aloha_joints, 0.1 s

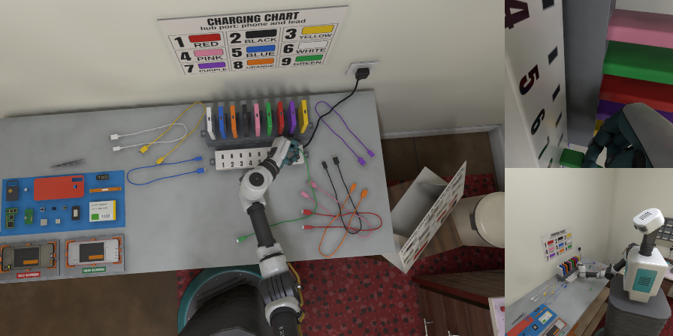R joints 22 12 52 -63 -56 29, 510 -495 882, -24 -81 -53, 94 -34 9, 0, tips 17 41 106, 19 50 107, 7 45 62, -10 43 56, -22 42 51. Torso joints 431. Base. Camera 326 -254 2091, 16 -6 -99, -42 -91 -1
[0.390, 0.202, 0.911, -1.094, -0.980, 0.505, 0.00, 0.017, 0.041, 0.106, 0.019, 0.050, 0.107, 0.007, 0.045, 0.062, -0.010, 0.043, 0.056, -0.022, 0.042, 0.051, 0.431, 0.000, 0.000, 0.000]

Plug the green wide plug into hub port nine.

[0.387, 0.200, 0.894, -1.093, -0.976, 0.512, 0.00, 0.021, 0.063, 0.090, 0.024, 0.029, 0.090, 0.007, 0.045, 0.062, -0.010, 0.043, 0.056, -0.022, 0.042, 0.051, 0.430, 0.000, 0.000, 0.000]
